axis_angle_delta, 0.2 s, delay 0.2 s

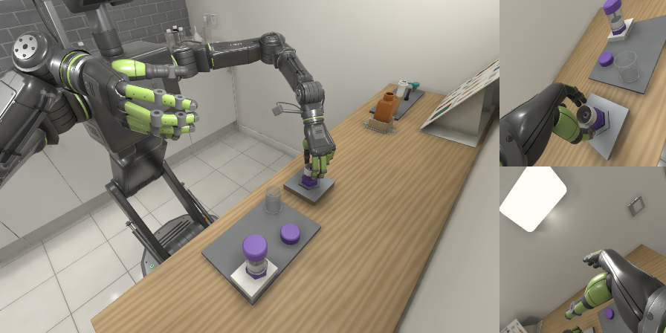R 499 -119 1314, 55 80 -22, 81 -58 -11, 96, tips 15 -12 123, 21 106 124, 4 106 125, -13 107 122, -28 104 102. L 560 226 947, -2 1 -100, -78 63 2, 52, tips 15 -13 124, 24 -80 126, 7 -80 126, -10 -41 65, -22 -39 59. Base. Camera 801 -327 1452, -51 57 -64, 78 63 -7

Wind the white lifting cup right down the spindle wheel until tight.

right position: 0.0 0.0 0.0
left position: -0.1 0.0 0.0; rotation: 0.00 0.00 1.00 31.2; gripper: 5.2; thumb: 0.0 0.0 0.0; index: 0.0 0.1 0.0; middle: 0.0 0.0 0.0; ring: 0.0 0.1 0.1; little: 0.0 0.0 0.0
base: 0.0 0.0 0.0
